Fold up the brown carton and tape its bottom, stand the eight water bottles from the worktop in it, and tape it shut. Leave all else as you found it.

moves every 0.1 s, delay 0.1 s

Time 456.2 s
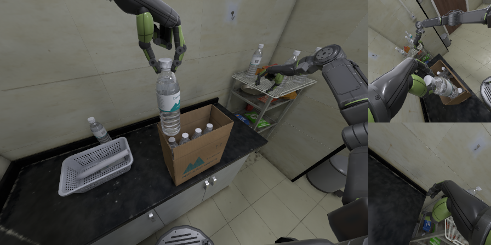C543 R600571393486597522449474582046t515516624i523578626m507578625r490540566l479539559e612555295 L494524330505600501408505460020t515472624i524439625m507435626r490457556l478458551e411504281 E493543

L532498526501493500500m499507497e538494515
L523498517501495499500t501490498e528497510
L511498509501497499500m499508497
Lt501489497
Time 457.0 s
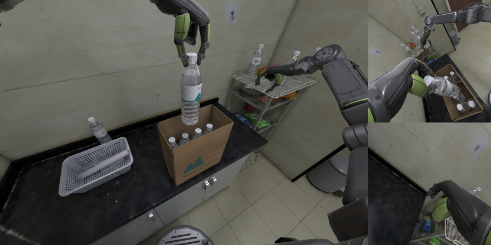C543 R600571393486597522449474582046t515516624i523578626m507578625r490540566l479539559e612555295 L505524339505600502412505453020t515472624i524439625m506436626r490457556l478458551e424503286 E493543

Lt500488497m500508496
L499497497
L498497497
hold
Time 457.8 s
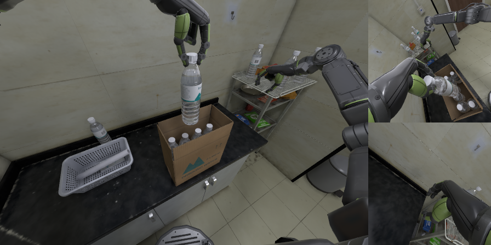C543 R600571393486597522449474582046t515516624i523578626m507578625r490540566l479539559e612555295 L505525339505600502412505453020t515472624i524440625m506436625r490457556l478458551e423503286 E493543

L499515496t500482495m500511495
L499528494
L501538492t501483495m500510495e489510503
L502544489t501485496i498505498m499509496e489509502
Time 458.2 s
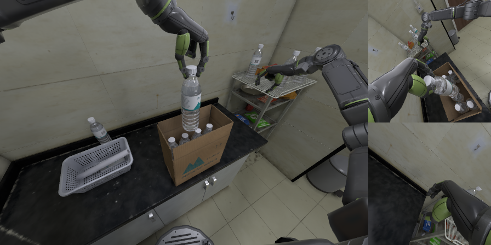C543 R600571393486597522449474582046t515516624i523578626m507578625r490540566l479539559e612555295 L506537337505600502412505453019t514472624i524440625m507435625r490457556l478458551e419506287 E493543

L504546487t501486496e491510504
L504544486t501487496e494510505
L504544487t501486496m500510496e497509505
L502543489t501484495i499506498e499509506
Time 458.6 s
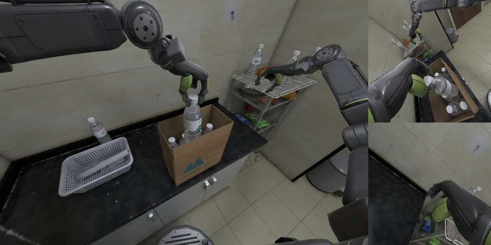C543 R600571393486597522449474582046t515516624i523578626m507578625r490540566l479539559e612555295 L508558332505600502412505453020t514472624i523440625m506435625r490457556l478458551e415510288 E493543

L501543492t502482495i499507498m500512495e500509507
L500544494t502481495i499508498e502510508
L499544496e505511509
L499543497t501482495e506512510
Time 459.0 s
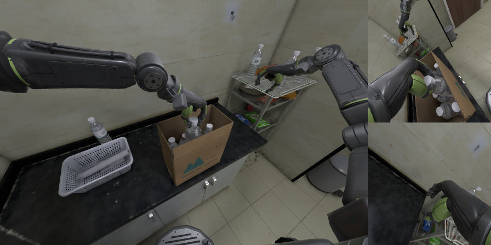C543 R600571393486597522449474582046t515516624i523578626m507578625r490540566l479539559e612555295 L508578330505600502412505453019t515472624i523440625m506435625r490457556l478458551e415514291 E493543

L499542497t501485496i499506498m500510496e508512511
L499541497t501487496i499505498m500509496e510512511
L499541498t500489497i499504498m500508496e512512511
L499537498t500490498i499503499m500507497e512511510
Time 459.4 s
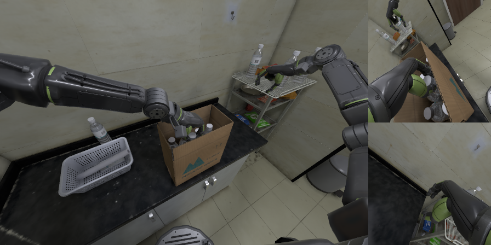C543 R600571393486597522449474582046t515516624i523578626m507578625r490540566l479539559e612555295 L508598330505600502412505453020t515472624i523440625m507435625r490457556l478458551e419519295 E493543

L499532498m500508497
L499525498t501486496i499505498m499510496
L499518498
L499510498t501488497i500504499m500508497
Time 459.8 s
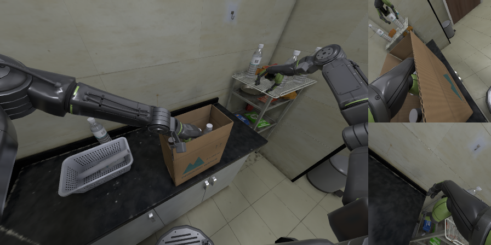C543 R600571393486597522449474582046t515516624i523578626m507578625r490540566l479539559e612555294 L508610330505600502412505453020t515472624i523440625m506435625r490457556l478458551e421524298 E493543

L499504499t501488497m500509496
Lt501485496i499506498m500511495
hold
Lt500486496m500510496
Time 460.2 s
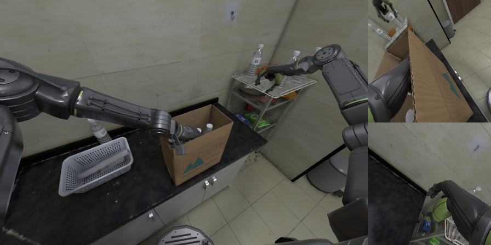C542 R600571393486597522449474582046t515516624i523578626m507578625r490540566l479539559e612555295 L509611330505600503412506453019t515472624i524440625m506435625r490457556l478458551e421525299 E493543

hold
L499498499
hold
hold
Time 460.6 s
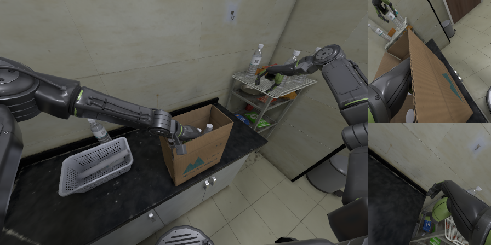C543 R600571393486597522449474582046t515516624i523578626m507578625r490540566l479539559e611555295 L509611330505600503412505453020t515472624i524440625m507435625r490457556l478458551e422525299 E493543

hold
hold
L499497498t501485496m499511495
hold
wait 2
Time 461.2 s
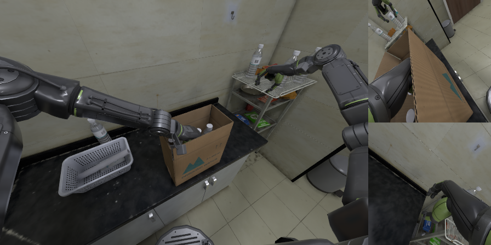C543 R600571393486597522449474582046t515516624i523578626m507578625r490540566l479539559e612555295 L508611330505600503412505453020t515472624i523440625m506435625r490457556l478458551e422525299 E493543

L499499498t500489497i499504499m500508497
Lt500497499i500501499m500502499
L499499498t500501500i500499500m500499500
Lt500503500i500497500m500496500
Lt500505500i500494500m500495500
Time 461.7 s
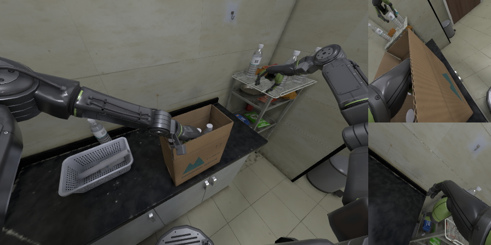C543 R600571393486597522449474582046t515516624i523578626m507578625r490540566l479539559e612555295 L508611330505600503412505453023t515473624i524438625m506434626r490457556l478458551e422525299 E493543

Lt500513500i500483500m500487499r500502504l500500503
Lt500509500i500482500m500490500r500501504l501502505
Li500489500m500495500r500501507l501503506
Li500499500r500501505l501502504
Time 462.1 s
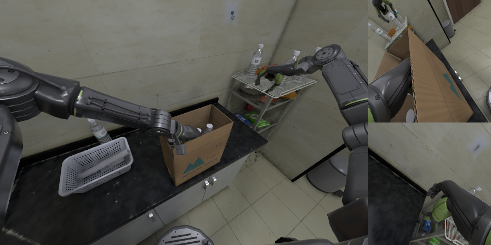C543 R600571393486597522449474582046t515516624i523578626m507578625r490540566l479539559e612555295 L508611330505600503412505453048t515484624i524421625m506422625r490459560l478459555e422525299 E493543

Lr500501504
Li500502500r500500502l500500502
L499498498r500500502
L499494498
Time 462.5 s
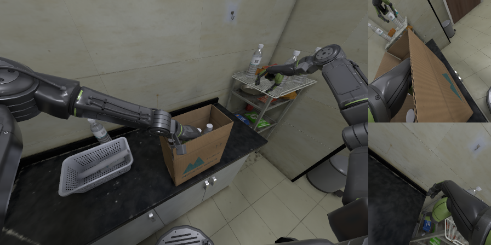C543 R600571393486597522449474582046t515516624i523578626m507578625r490540566l479539559e612555295 L508611330505600503412505453048t515485624i524422625m506422625r490460565l478461559e421525299 E493543

L500486498
L500477499
L499467502
L498458504
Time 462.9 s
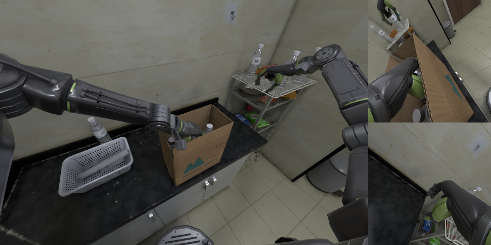C543 R600571393486597522449474582046t515516624i523578626m507578625r490540566l479539559e612555295 L509602331505600503412505453048t515485624i524422625m506422625r490460566l478461559e420520296 E493543

L497452504e490489490
L495451505500499500500e491488490
L488456506500495500500
L479464508500490499500
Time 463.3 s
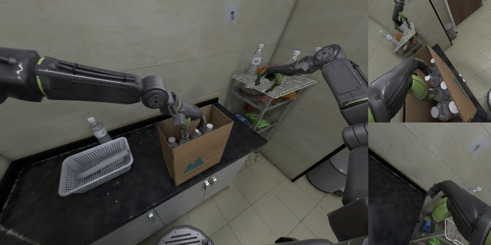C543 R600571393486597522449474582046t515516624i523578626m507578625r490540566l479539559e612555295 L506582334505600503414506450048t515485624i524422625m506422625r490460566l478461559e415515291 E493543

L467476511500484499500
L459485513500480499500e483484478
L454492514500477499500
L452495514500475499500
